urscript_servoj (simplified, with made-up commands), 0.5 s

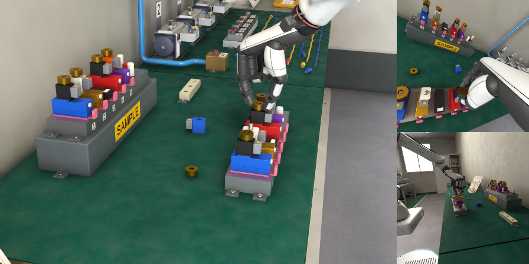R joints -27 -10 129 -58 55 69, 506 118 116, 1 0 -100, 88 -48 1, 7, tips 16 46 176, 22 86 178, 9 64 89, -14 61 79, -31 60 72. Torso joints 396. Base. Camera 350 1157 517, 24 -88 -41, -96 -27 2
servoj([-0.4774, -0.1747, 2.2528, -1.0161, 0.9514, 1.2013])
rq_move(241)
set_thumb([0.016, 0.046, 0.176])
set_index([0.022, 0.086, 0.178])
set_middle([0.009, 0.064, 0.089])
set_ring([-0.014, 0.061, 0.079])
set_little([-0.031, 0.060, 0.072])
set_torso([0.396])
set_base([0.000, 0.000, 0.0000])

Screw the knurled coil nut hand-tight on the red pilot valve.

servoj([-0.4880, -0.1565, 2.2327, -1.0300, 1.0042, 1.2399])
rq_move(255)
set_thumb([0.029, 0.073, 0.167])
set_index([0.026, 0.062, 0.169])
set_middle([0.009, 0.063, 0.089])
set_ring([-0.015, 0.061, 0.080])
